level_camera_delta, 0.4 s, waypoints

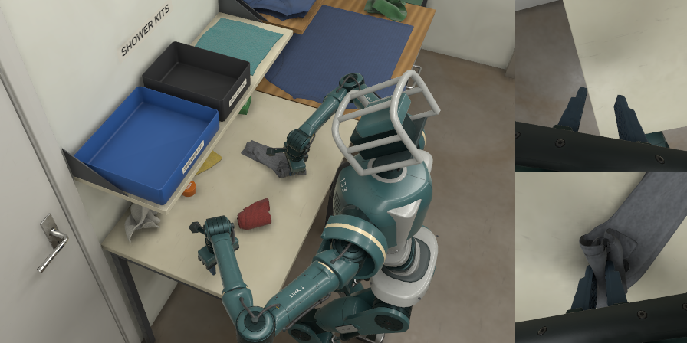R 108 1452 1261, -6 97 23, -24 -24 94, 13. L -124 1367 818, -4 100 6, 76 0 64, 38. Base. Camera 2255, -1 76 65, 100 1 0

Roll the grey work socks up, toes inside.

R510493461489526499497 L500500500 B500500500
